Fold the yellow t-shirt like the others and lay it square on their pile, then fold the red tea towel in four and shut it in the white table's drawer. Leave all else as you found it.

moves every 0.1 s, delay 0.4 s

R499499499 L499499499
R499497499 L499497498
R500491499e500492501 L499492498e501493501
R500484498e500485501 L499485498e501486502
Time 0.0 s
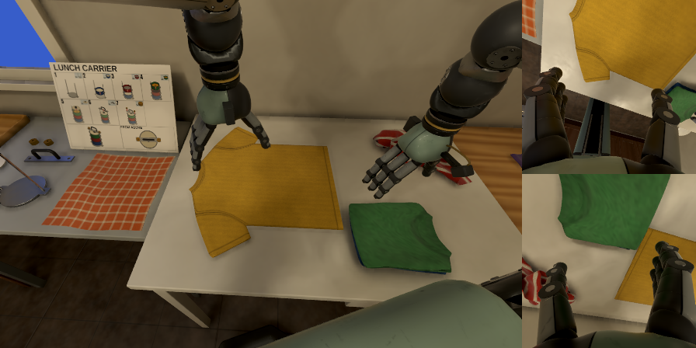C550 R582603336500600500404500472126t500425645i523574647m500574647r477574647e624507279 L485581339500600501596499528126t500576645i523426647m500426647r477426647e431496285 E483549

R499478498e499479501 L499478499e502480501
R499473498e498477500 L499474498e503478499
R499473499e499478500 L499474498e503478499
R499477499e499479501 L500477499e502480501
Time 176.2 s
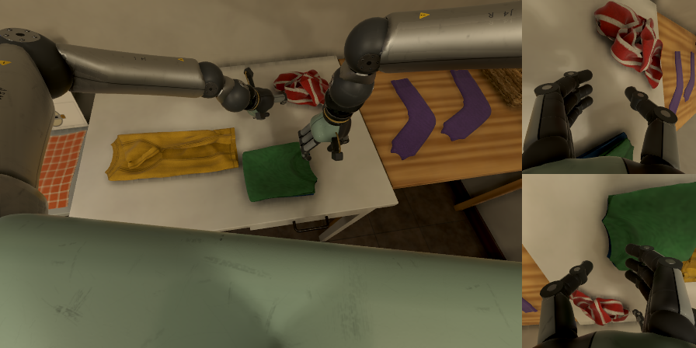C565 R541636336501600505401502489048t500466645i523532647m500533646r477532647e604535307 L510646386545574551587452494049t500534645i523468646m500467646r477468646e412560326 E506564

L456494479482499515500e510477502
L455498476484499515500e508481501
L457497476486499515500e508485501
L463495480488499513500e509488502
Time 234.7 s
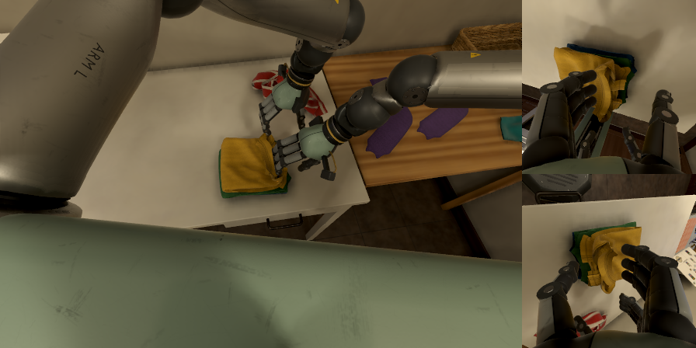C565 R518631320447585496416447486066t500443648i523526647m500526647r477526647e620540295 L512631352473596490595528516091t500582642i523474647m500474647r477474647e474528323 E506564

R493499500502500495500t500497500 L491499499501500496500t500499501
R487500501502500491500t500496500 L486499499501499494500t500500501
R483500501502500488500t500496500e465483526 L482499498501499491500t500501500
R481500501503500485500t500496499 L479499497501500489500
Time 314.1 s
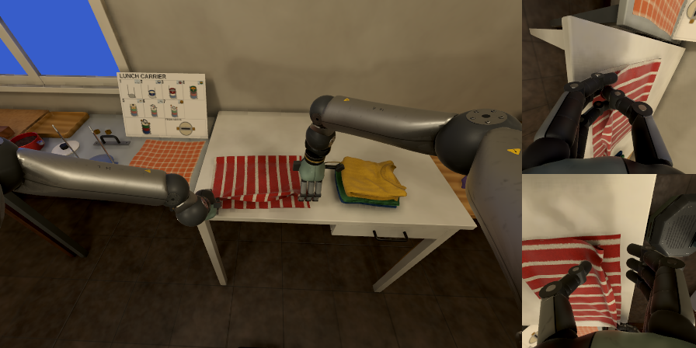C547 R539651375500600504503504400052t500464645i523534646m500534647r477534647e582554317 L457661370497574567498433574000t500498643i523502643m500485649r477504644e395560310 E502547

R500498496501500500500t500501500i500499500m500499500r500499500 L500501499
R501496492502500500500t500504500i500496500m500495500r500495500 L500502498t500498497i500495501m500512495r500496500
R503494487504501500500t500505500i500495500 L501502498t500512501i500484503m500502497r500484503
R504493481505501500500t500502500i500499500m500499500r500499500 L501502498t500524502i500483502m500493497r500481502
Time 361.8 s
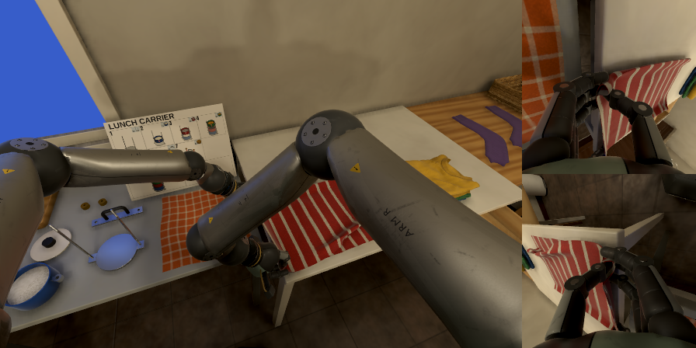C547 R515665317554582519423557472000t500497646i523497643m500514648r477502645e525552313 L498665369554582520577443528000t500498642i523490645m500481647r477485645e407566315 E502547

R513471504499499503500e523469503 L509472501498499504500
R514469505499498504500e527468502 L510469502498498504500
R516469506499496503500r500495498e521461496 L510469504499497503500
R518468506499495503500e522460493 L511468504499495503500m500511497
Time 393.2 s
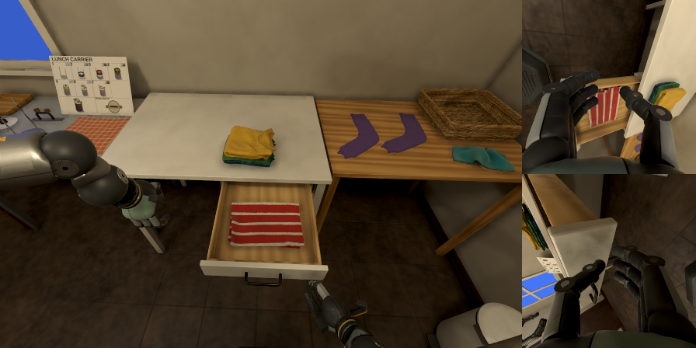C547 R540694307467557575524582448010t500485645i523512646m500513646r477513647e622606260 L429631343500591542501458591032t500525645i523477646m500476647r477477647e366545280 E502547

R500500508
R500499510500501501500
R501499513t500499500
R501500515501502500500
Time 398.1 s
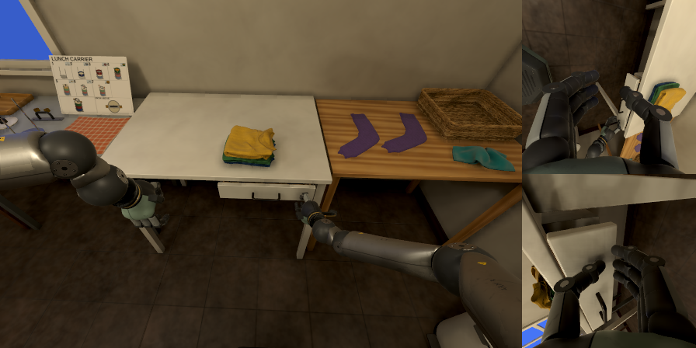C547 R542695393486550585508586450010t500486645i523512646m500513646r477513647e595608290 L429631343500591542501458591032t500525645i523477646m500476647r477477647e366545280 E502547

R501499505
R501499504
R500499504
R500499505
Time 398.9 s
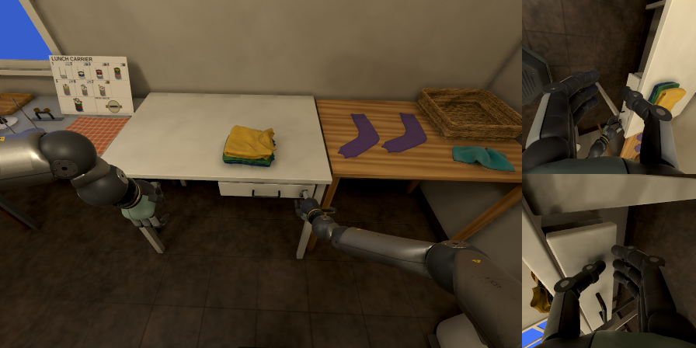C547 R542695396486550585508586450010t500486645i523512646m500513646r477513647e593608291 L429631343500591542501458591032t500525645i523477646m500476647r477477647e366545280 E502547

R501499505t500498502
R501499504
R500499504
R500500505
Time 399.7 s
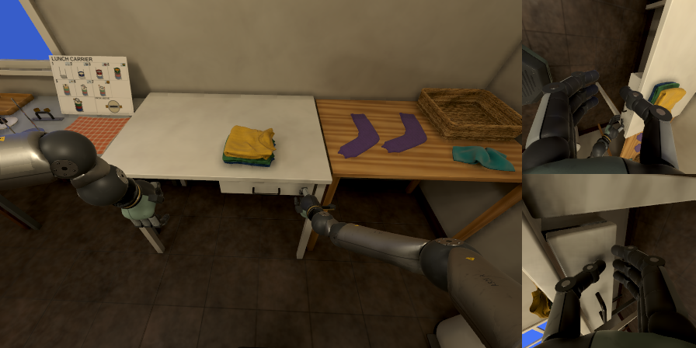C547 R542695400486550585508587450009t500487645i523512646m500513646r477513647e590608292 L429631343500591542501458591032t500525645i523477646m500476647r477477647e366545280 E502547

Rt500492503
Rt500493502
hold
Rt500494502
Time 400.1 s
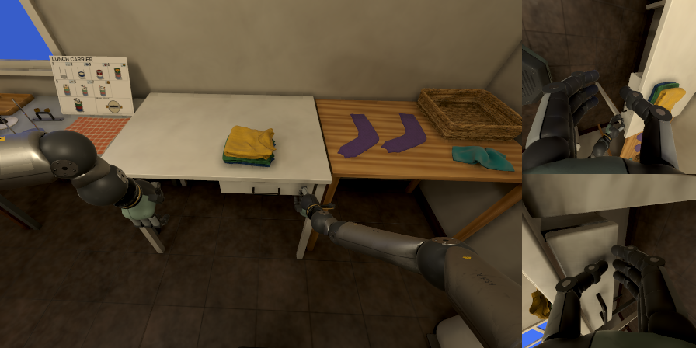C547 R541695401486550585508587451006t500489644i523512646m500513646r477513647e589609293 L429631343500591542501458591032t500525645i523477646m500476647r477477647e366545281 E502547

Rt500494502
Rt500492502i500502500m500501500r500502500
R501497498t500488501i500506500m500505500r500505499
R501497495t500483501i500509500m500508500r500508499
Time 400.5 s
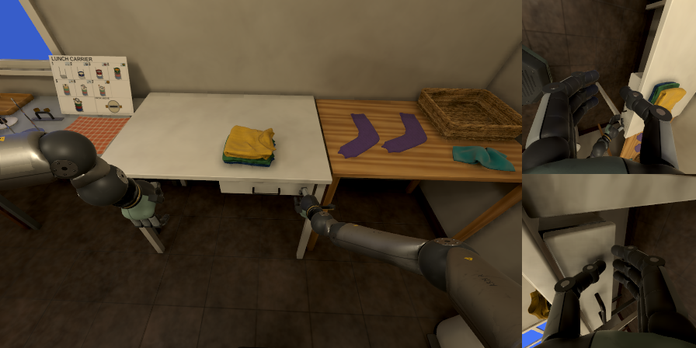C547 R541695400486550585508586450009t500486645i523512646m500513646r477513647e590609292 L429631343500591542501458591032t500525645i523477646m500476647r477477647e366545280 E502547

R501497490t500480500i500511500m500510500r500510500
R500497484t500478499i500511500m500511500r500512500
R500497477t500486499i500511500m500512500r500512500
R500496474t500494499i500512500m500512500r500512500
R501493472498501500500t500497500i500512500m500512500r500512500
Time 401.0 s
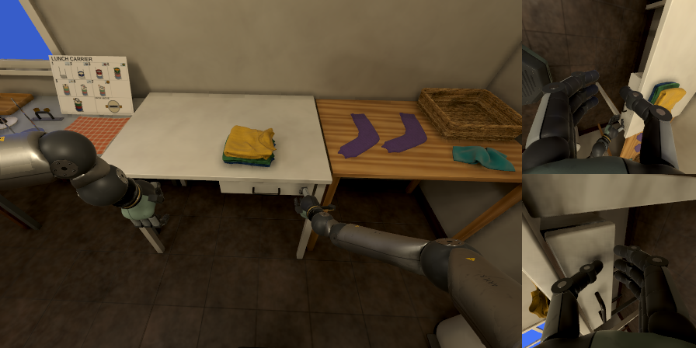C547 R542695399486550585508586450020t500480645i523517646m500517646r477517646e591608292 L429631343500591542501458591032t500525645i523477646m500476647r477477647e366545280 E502547

R502489470495501500500t500496500i500510500m500510500r500510500
R505481469493501499500i500507500
R508475468492502499500
R509470468492502499500t500499500
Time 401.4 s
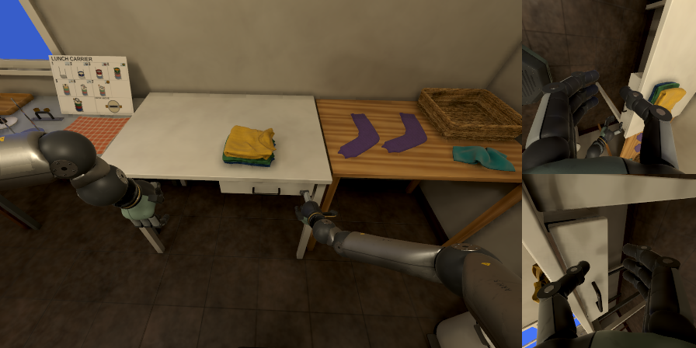C547 R541694390486550585508586450052t500461645i523531647m500531647r477531646e597608289 L429631343501591542501458591032t500525645i523477646m500476647r477477647e366545280 E502547

R510467469492501499500
R511465473491501500500
R511466477489501500500
R512464480488502499500
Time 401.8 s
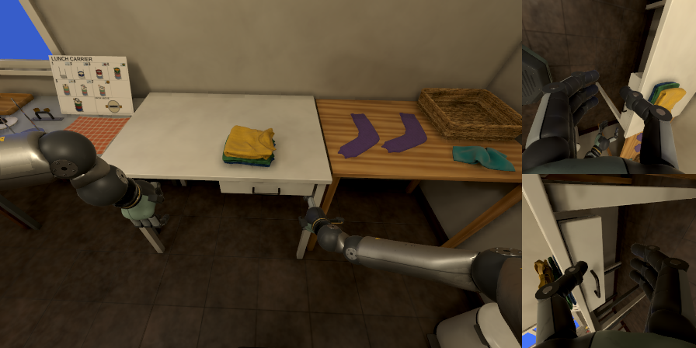C547 R544687376489559580508581442064t500458645i523540647m500540647r477540646e610602284 L429631343500591542501458591032t500525645i523477646m500476647r477477647e366545280 E502547

R513462481488502499500
R515458482488502499500
R516458485488501499500e505476509
R515461488489502499500
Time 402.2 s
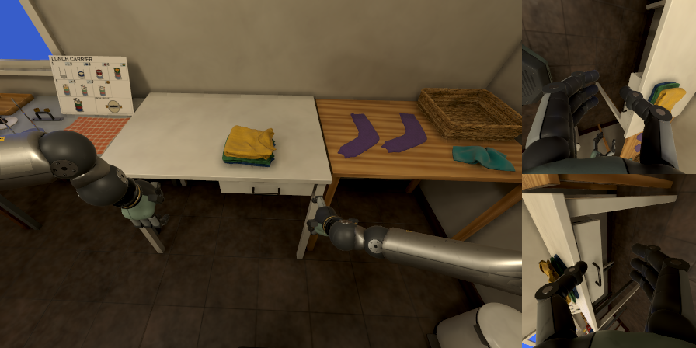C547 R548673364491569572507572431065t500458645i523541647m500540646r477540646e622592278 L429631343500591542501458591032t500525645i523477646m500476647r477477647e366545280 E502547

R514465491490502498500
R511473494492501499500
R507482496495501499500
R503492497497501499500
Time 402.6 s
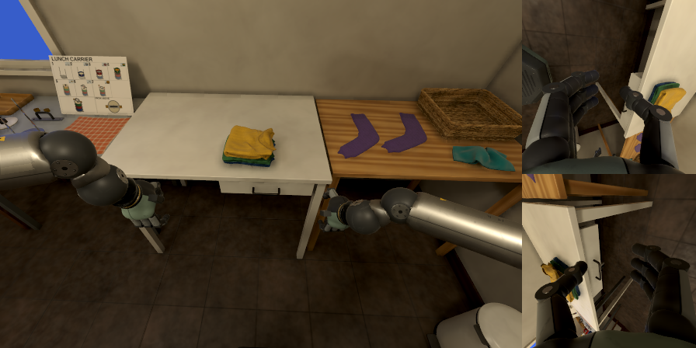C547 R554655357494580560507560420065t500458645i523541647m500540646r477540646e628582278 L429631343500591542501458591032t500525645i523477646m500476647r477477647e366545280 E502547

hold
R500499500
hold
hold
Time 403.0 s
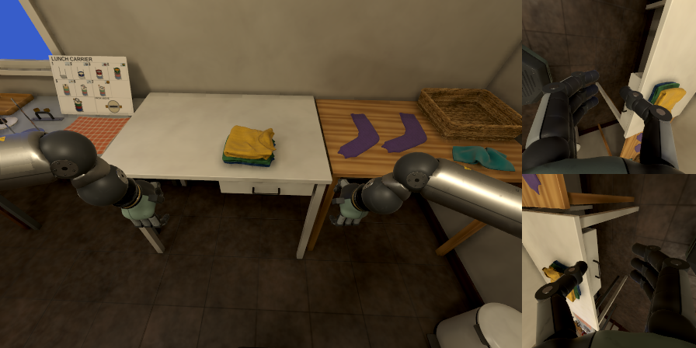C547 R560644354496586551506551414065t500458645i523541647m500540646r477540646e628576281 L429631343500591542501458591032t500525645i523477646m500476647r477477647e366545280 E502547

hold
hold
hold
hold
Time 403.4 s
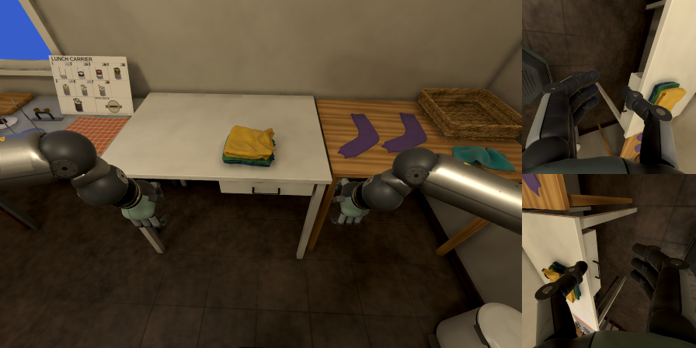C547 R560643354497586550506550414065t500458645i523541647m500540646r477540646e628575282 L429631343500591542501458591032t500525645i523477646m500476647r477477647e366545280 E502547

hold
hold
hold
hold
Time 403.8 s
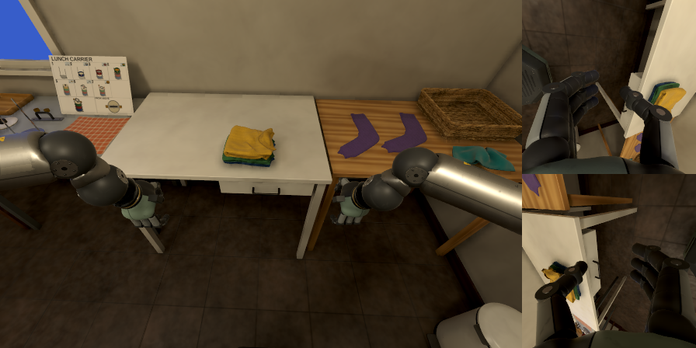C547 R560643354497586550506550414065t500458645i523541647m500540646r477540646e628575282 L429631343500591542501458591032t500525645i523477646m500476647r477477647e366545280 E502547

hold
hold
hold
hold
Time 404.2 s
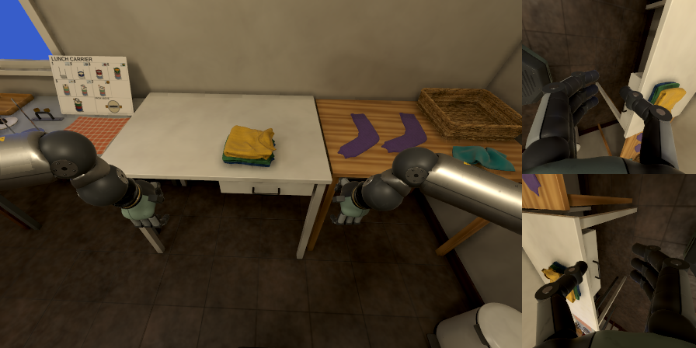C547 R560643354497586550506550414065t500458645i523541647m500540646r477540646e628575282 L429631343500591542501458591032t500525645i523477646m500476647r477477647e366545280 E502547

done
